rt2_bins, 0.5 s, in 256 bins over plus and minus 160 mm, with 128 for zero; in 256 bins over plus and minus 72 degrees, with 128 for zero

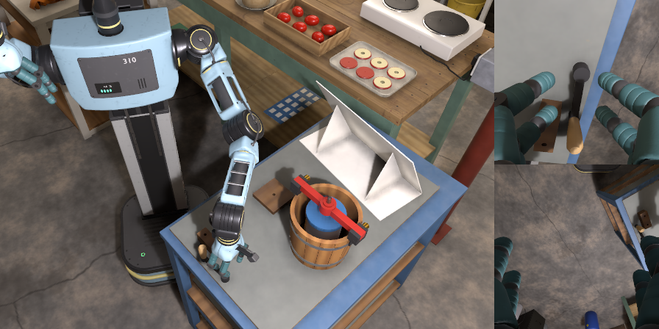R 372 -176 592, 0 0 -100, 0 100 0, 112, tips 19 -66 131, 19 66 131, -19 66 131, -19 -66 131. L 587 210 105, 1 -5 -100, 67 -74 4, 38, tips 19 27 131, 19 -27 131, -19 -27 131, -19 27 131. Base. Camera 1142 152 1199, -62 13 -77, 20 98 0

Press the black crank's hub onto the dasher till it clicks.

0 128 128 128 128 128 128 0 128 128 128 128 128 128 128 128 128 128 128 128 122 117 102 131 129 120 168 128 128 128 128 128 128 128 128 128 128 128 128 128 128 128
